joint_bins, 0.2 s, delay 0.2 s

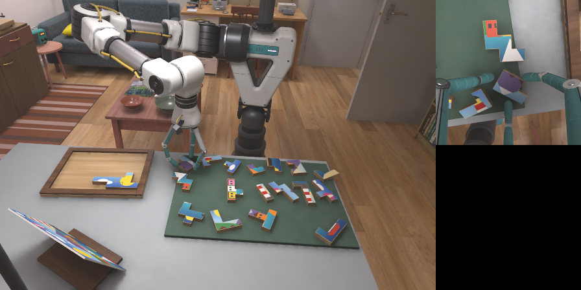R joints 118 54 -114 120 -81 80 4, 422 -178 32, 0 0 -100, -54 -84 0, 57, tips 0 -35 199, 30 18 199, -30 18 200. Torso joints 275. Base. Camera 1127 24 615, -81 -13 -58, -18 98 4

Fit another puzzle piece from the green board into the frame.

128 128 128 128 128 128 128 79 128 129 128 127 127 128 130 126 128 128 128 128 128
